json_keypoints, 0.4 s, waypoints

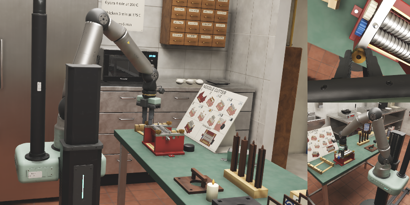R 170 -382 962, 0 0 -100, -86 -50 0, 23. Camera -1562 329 1407, 90 -38 -18, -38 -92 7
{"arm": {"points": [170.2, -381.8, 1082.5, 188.5, -371.0, 962.4, 151.2, -392.8, 962.5]}}

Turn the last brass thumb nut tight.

{"arm": {"points": [170.3, -381.9, 1082.7, 190.3, -362.8, 962.8, 148.9, -399.4, 962.7]}}
